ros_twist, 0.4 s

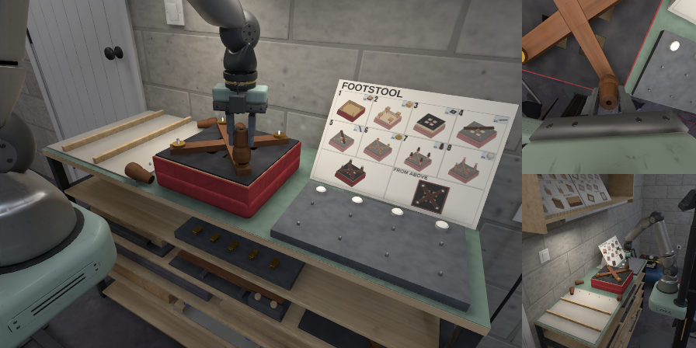R 427 -165 182, 0 0 -100, 39 -92 0, 33. Base. Camera -92 -505 457, 75 42 -51, 49 -87 2

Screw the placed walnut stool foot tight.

twist: {linear: {x: 0.001, y: -0.001, z: 0.000}, angular: {x: 0.00, y: 0.00, z: -2.00}}
gripper: {position: 0.001}
cmd_vel: {linear: {x: 0.000, y: 0.000}, angular: {z: 0.000}}
